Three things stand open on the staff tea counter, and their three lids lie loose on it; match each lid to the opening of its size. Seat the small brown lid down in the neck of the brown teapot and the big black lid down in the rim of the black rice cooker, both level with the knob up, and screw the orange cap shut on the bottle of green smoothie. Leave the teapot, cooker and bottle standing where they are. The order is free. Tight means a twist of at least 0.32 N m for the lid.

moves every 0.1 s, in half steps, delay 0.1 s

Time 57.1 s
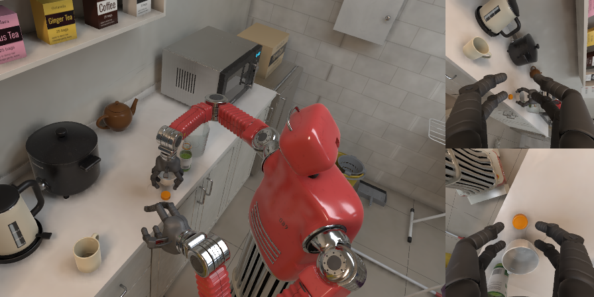C540 R484753481501600500400501496048t519469647i518532647m482532647r482468647e526700551 L483691391437542566502416555044t518530647i518470647m482470647r482530647e548740330

R500560500t500507498i500490498m500490498r500510498
R503552501t500501500i500499500m500498500r500501500
R502538499i500500501r500500501
R502526499i500503501r500497501
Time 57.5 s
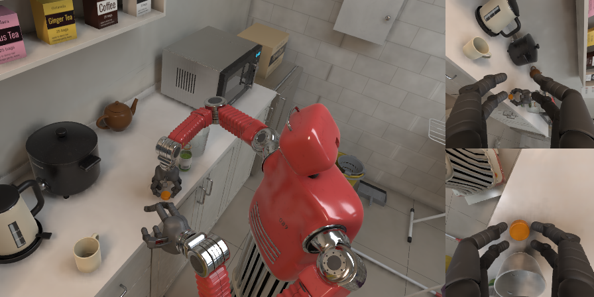C540 R484765481501600500400501496042t519471647i518529646m482528647r482471646e527703551 L483691391437542566502416555044t518530647i518470647m482470647r482530647e548740330

R500510500r500499500
hold
hold
R501498497t500502500i500498500m500498500r500502500
R500498496t500506500i500494500m500494500r500505500
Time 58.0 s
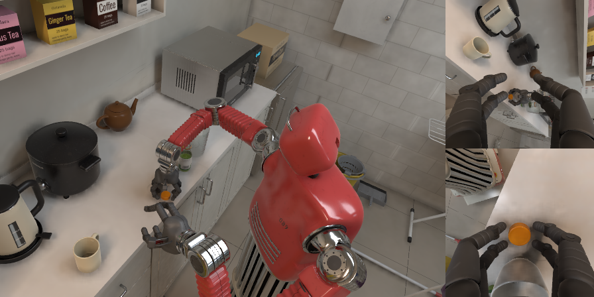C540 R484767481500600500400500496043t519471647i518530647m482529647r482470647e527704551 L483691391437542566502416555044t518530647i518470647m482470647r482530647e548740330

Rt500509500i500491500m500491500r500509500
Rt500511500i500489500m500489500r500511500
R502498499t500506500i500489500r500511500
Rt500506500i500494500m500494500r500505500
